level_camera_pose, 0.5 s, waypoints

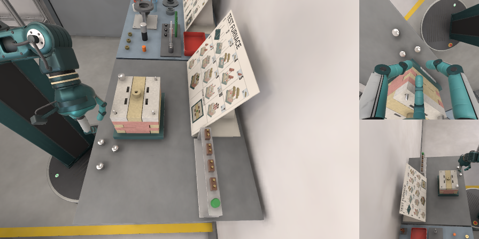R -244 476 281, 0 100 0, -33 0 94, 33, tips 0 -25 153, 22 13 152, -21 12 152. Base. Camera 605, 4 85 53, 100 -5 0
R439619320500600500467500594033t500500500i500500500m500500500 B500500500

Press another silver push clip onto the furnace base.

R438639317500600500472500596034i500500501
